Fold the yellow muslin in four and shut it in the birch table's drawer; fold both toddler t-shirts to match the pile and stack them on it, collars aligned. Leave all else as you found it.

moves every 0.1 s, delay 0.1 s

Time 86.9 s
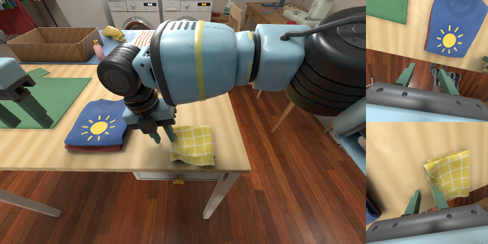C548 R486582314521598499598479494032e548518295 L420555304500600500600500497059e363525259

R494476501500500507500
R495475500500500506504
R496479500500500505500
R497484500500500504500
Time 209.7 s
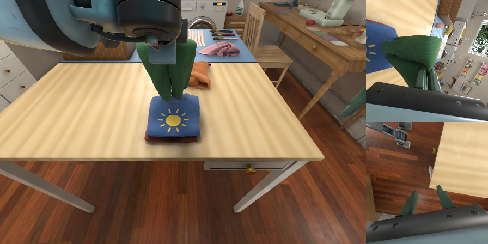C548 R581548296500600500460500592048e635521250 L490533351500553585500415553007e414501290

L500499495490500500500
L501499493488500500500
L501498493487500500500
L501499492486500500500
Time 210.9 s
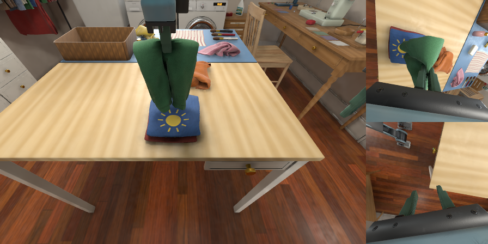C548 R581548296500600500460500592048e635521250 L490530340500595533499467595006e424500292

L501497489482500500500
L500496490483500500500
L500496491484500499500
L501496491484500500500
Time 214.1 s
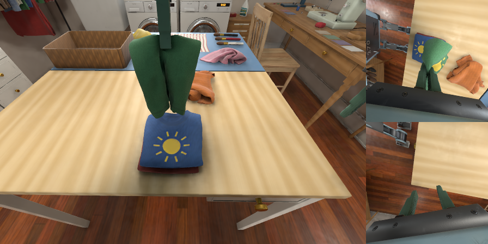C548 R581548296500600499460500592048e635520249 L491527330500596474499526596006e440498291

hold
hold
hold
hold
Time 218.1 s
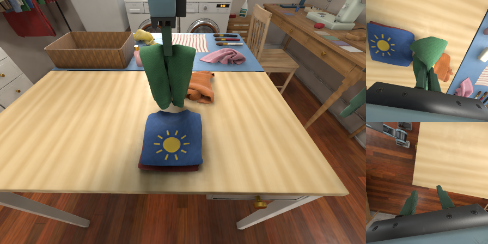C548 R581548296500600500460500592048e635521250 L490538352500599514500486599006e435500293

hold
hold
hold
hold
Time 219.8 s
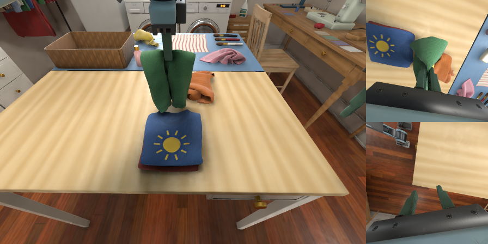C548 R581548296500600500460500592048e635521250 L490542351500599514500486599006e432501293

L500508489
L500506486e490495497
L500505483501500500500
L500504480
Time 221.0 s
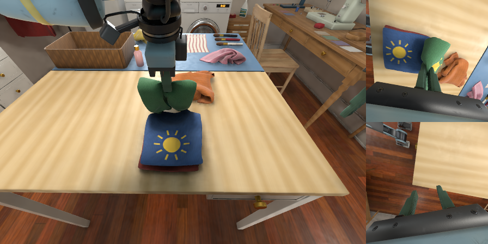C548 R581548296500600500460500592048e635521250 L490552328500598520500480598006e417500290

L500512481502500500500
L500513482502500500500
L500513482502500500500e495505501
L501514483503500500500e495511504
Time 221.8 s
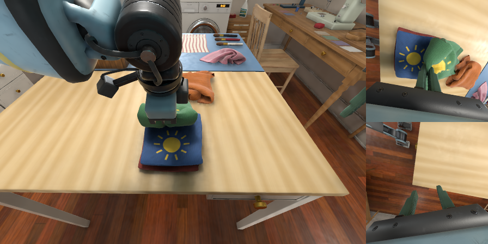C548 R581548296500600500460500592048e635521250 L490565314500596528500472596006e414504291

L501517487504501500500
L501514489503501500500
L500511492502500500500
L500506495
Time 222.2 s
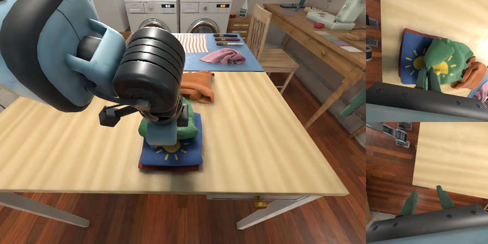C548 R581548296500600500460500592048e635521250 L490571309500594534501466594006e414505292

hold
L500500500
hold
hold
L500500502 B498500500
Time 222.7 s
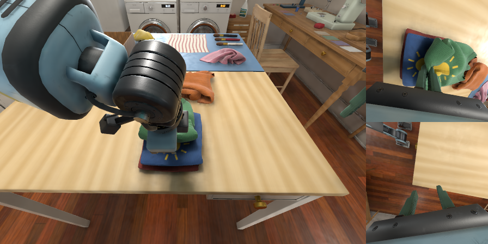C548 R581548296500600500460500592048e635521250 L490572308500594534500466594006e415505292

L500500504 B496500500
L500500506 B494500500
L500500508 B492500500
L501500510 B490500500
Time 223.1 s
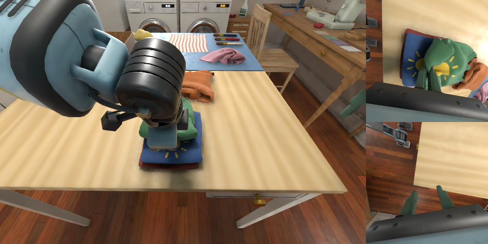C548 R581548296500600500460500592048e635521250 L490572311500594534500466594006e414506292

L501500512 B488501500
L501500513501500500500 B486501500
L500500514 B485501500
L500500515 B485500499
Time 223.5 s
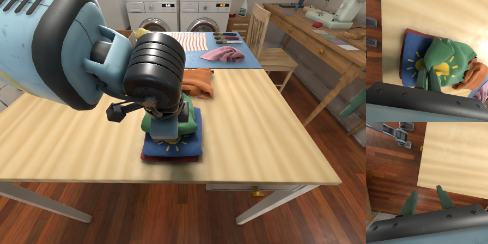C548 R581548296500600500460500592048e635521250 L491572316500594534500466594006e415507294

L501500515 B485500499
L501500515 B485500500
L501500514e502501501 B485501500
L500500513e502499500 B486501500
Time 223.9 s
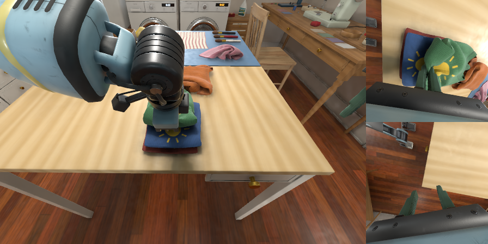C548 R581548296500600500460500592048e635521250 L491572323500594534500466594006e415509294

L500500511 B488500500
L501500510 B490500500
L501501508 B492500500
L500500506 B495500500
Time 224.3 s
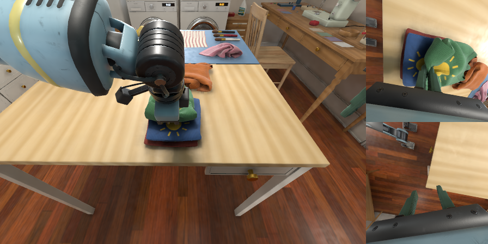C548 R581548296500600500460500592048e635520250 L491572327500594534500466594006e416509294

B497500500
hold
hold
L500500500
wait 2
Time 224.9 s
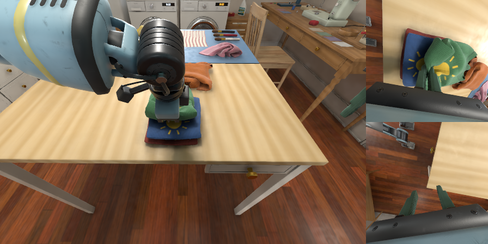C548 R581548296500600500460500592048e635520250 L491572328500594534500466594006e416509294

hold
L500501499503500500500
L500502497507500500500
L500502496510500500500
L500502496511500500500
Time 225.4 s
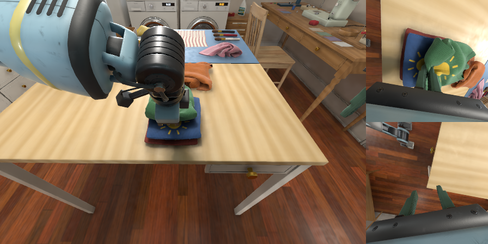C548 R581548296500600500460500592048e635520250 L491573327500591541500459591006e416508294

L500503495512500500500
L501503494513500500500
L500503494514500500500
L500502494515500500500
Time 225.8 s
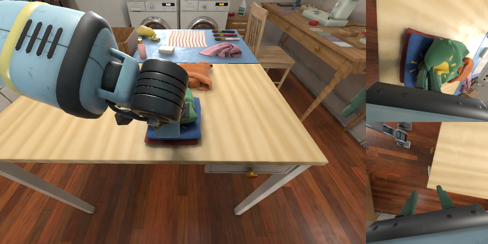C548 R581548296500600500460500592048e635520250 L491574325500580559500441580006e418507294

L500502494515500501500e512496501
L500502494515500501500e514497502
L501502494514500500500e514500503
L500502494513500500500e515502503
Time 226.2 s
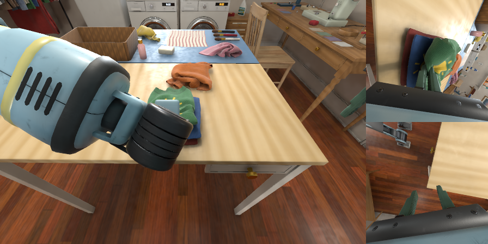C548 R581548296500600500460500592048e635521250 L491575322500567574500426567006e421506294

L500502494512500500500e515502503
L500501495510500500500
L500501496508500500500
L500501497506500500500
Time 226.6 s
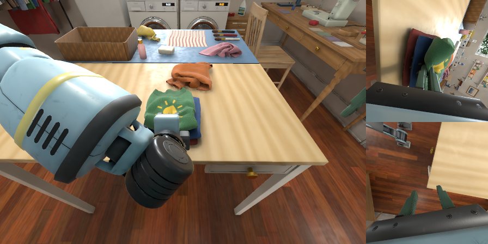C548 R581548296500600500460500592048e635520250 L491575320501553585500415553006e429507295

L500501498504500500500
hold
hold
hold
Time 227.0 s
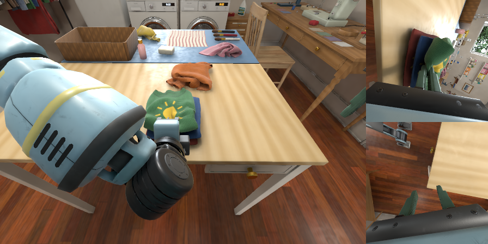C548 R581548296500600500460500592048e635520250 L491576320501550587500413550006e430508296

hold
L501500502500500501500
L501500503
L502500504500501502500
L502500505
L502501505500501502500
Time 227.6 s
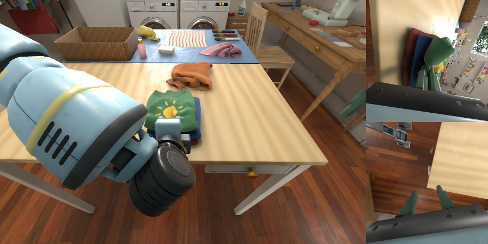C548 R581548296500600500460500592048e635520250 L492575321500550587502413550006e431507296

L502501505500501502500
L502500504
L501500504500501501500
hold
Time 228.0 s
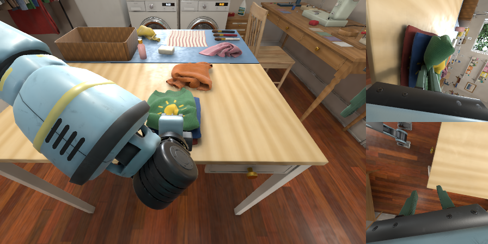C548 R581548296500600500460500592048e635520250 L493576323500550587505413550006e431507296

hold
hold
L500499501500500500510
L500498502500500500511
L501497502
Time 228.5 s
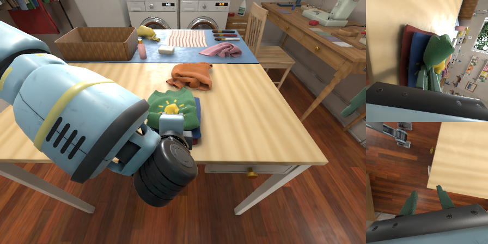C548 R581548296500600500460500592048e635520250 L493575323500550587505414550006e430507296

L501497502500500500520
L500497502
L500497501
L500499497
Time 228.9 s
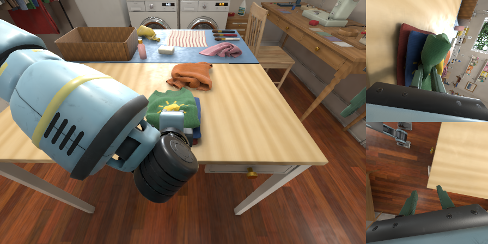C548 R581548296500600500460500592048e635520250 L493574324500550587505413550025e430506295

L500499494
L500499490
L500499486
L500499483e508496499
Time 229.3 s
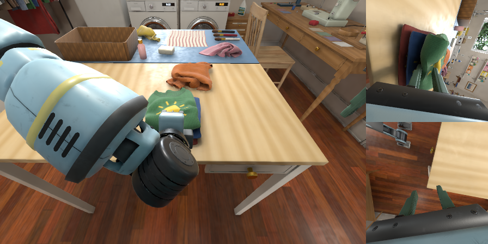C548 R581548296500600500460500592048e635520250 L493573322500550587505414550026e431506295

L500499481
L500499481
L501499483
L500499486
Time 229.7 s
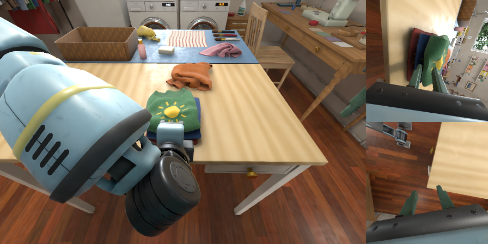C548 R581548296500600500460500592048e635521250 L493573313500550587505413550026e435505295

L500500489
L500500494
hold
hold
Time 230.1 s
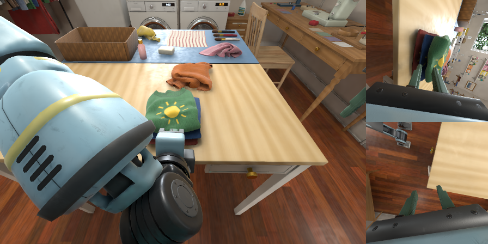C548 R581548296500600500460500592048e635521250 L493573309500550587505413550026e436505295

L500497501497502502506
L500493501494503504509
L500490500493504505500
L500488501491505506504
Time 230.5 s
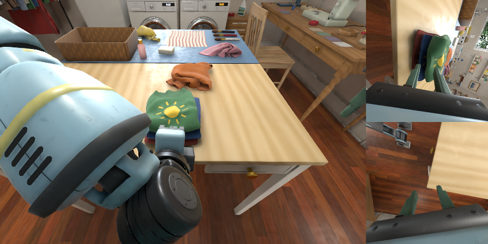C548 R581548296500600500460500592048e635521250 L493571309501555584510417554035e432502294

L500487501490506507500e479494495
L500486501489506507504e479500497
L500487501489506507500e481501498
L500487502489507507503e483502498
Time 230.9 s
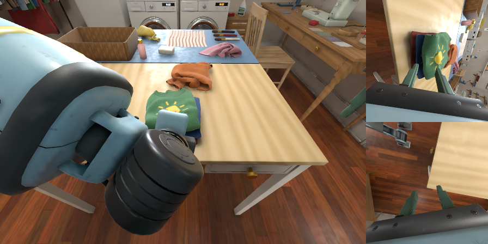C548 R581548296500600500460500592048e635520250 L493566309501565576522426563043e425501292

L500489501489507508500e486500498
L499491501489508507504
L500493502490508506500
L499495502491507506505
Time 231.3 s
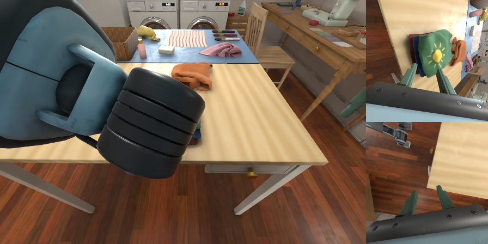C548 R581548296500600500460500592048e635520250 L493561310501577564537440571050e419501291

L500499502492508506500
L500501502492509505504
L499502503492510505500
L499501503493511505505
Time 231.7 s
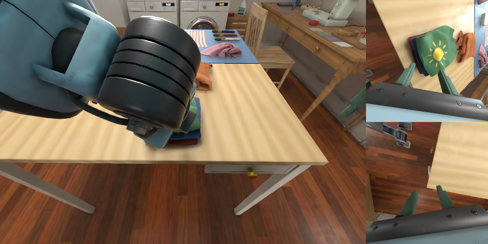C548 R581548296500600500460500592048e635520250 L492560311501585552552455573059e416502291

L500501503493512504500
L500501504492513504504
L500502504492514505500
L500502504492514504505
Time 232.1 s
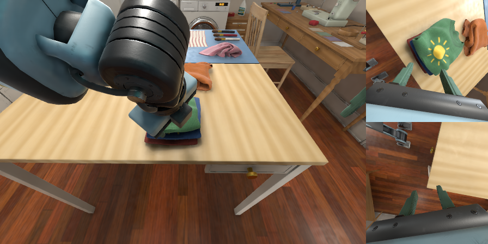C548 R581548296500600500460500592048e635520250 L492561312503590543566466567068e414504291

L499501505492514504500
L499501505493514504505
L499501504493515504500
L499501504493515504504
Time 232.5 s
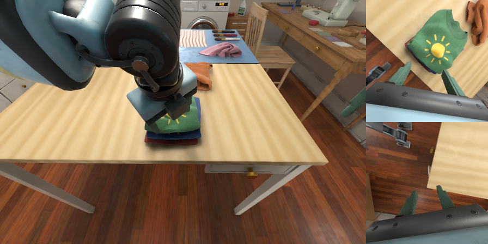C548 R581548296500600500460500592048e635520250 L492561314505595531581478555078e413507292

L499501505493515504500
L499502505493514503505e502504502
L499502505493514503500
L499501504493514503504
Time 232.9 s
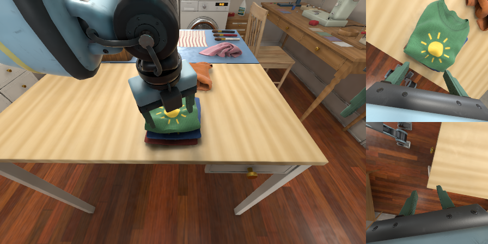C548 R581548296500600500460500592048e635520250 L492562316505598520592488537087e413510293

L500501504494513503500
L499500504495512503505
L499500504495511502500
L499501503495511502505
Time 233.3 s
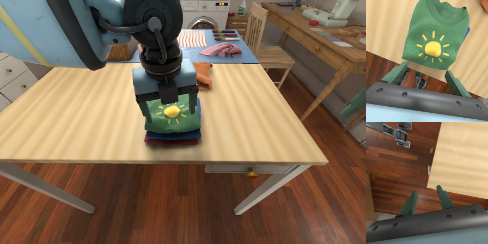C548 R581548296500600500460500592048e635520250 L491562318503600509598495517096e415512295

L499501503495510502500
L499501502496508502504
L499501502497506502500
L499500502498505502500
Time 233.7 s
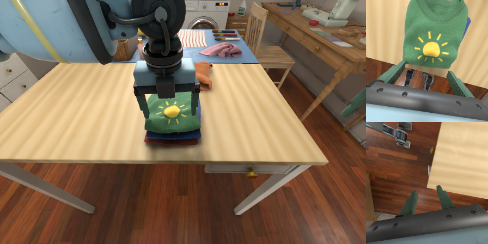C548 R581548296500600500460500592048e635520250 L491562319501600502600499503105e417514296

L499500501499503501500
hold
L500500500
hold
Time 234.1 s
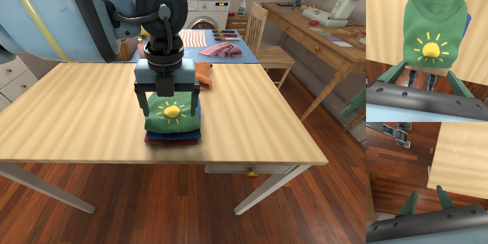C548 R581548296500600500460500592048e635520250 L491562320500600500600500500105e417514296

hold
L500503503
L500506505500500500497
L499509507
L499511508
L499511507
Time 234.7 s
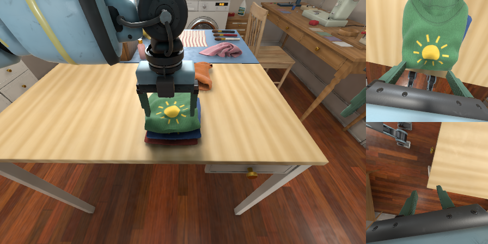C548 R581548296500600500460500592048e635520250 L490565322500600500600500500102e418516297

L499511504
L500511501
L500512500500500500503
L500512499e499501500
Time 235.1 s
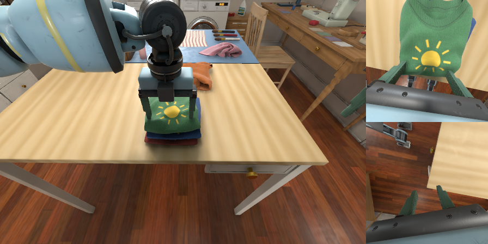C548 R581548296500600500460500592048e635520250 L490569323500600500600500500102e418518297

L500512499500500500503e499501500
L500511498e499505501
L500512498e498507501
L499509499
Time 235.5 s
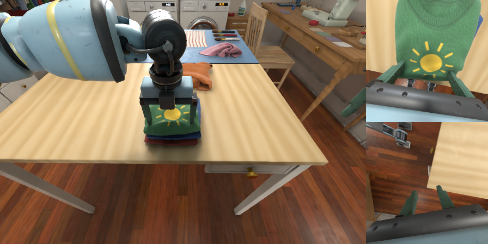C548 R581548296500600500460500592048e635520250 L490575323500600500600500500107e418520298

L499507499
L500506499
hold
hold
